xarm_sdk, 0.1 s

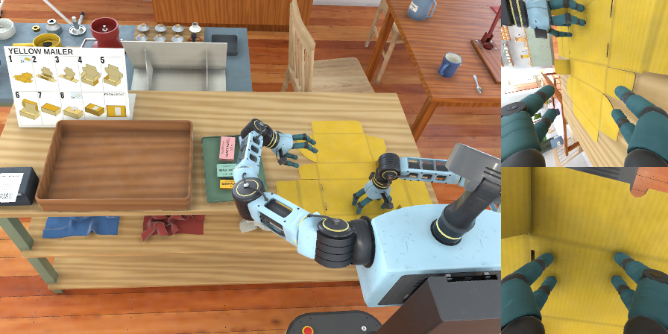R 403 -41 16, 0 0 -100, -19 98 0, 80, tips 18 -49 131, 19 47 131, -19 47 131, -19 -49 131. L 559 187 115, 0 -85 -53, 0 53 -85, 79, tips 19 48 131, 19 -48 131, -19 -48 131, -19 48 131. Base. Camera -372 525 1275, 60 -10 -79, -7 -99 7
right.set_servo_cartesian([402.6, -41.1, 16.3, 179.9, 0.0, -168.8])
right.set_gripper_position(608)
right.move_thumb(18.5, -48.8, 130.9)
right.move_index(18.6, 47.2, 131.1)
right.move_middle(-18.6, 47.0, 131.0)
right.move_ring(-18.6, -49.1, 130.8)
left.set_servo_cartesian([558.6, 186.7, 114.5, -122.0, 0.1, 179.6])
left.set_gripper_position(603)
left.move_thumb(18.6, 47.8, 131.0)
left.move_index(18.6, -47.6, 131.1)
left.move_middle(-18.6, -47.7, 131.1)
left.move_ring(-18.6, 47.7, 131.2)
base.move(0.0, 0.0, 0.0)

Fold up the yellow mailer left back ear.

right.set_servo_cartesian([401.7, -40.9, 8.9, 180.5, 0.8, -168.8])
right.set_gripper_position(609)
right.move_thumb(18.6, -48.5, 131.2)
right.move_index(18.6, 49.0, 131.2)
right.move_middle(-18.6, 48.8, 131.1)
right.move_ring(-18.6, -47.3, 130.9)
left.set_servo_cartesian([559.7, 186.2, 110.8, -122.0, 0.0, 179.6])
left.set_gripper_position(602)
left.move_index(18.6, -47.4, 131.4)
left.move_middle(-18.6, -47.9, 131.5)
left.move_ring(-18.6, 47.4, 131.2)
base.move(-0.1, 0.0, 0.0)
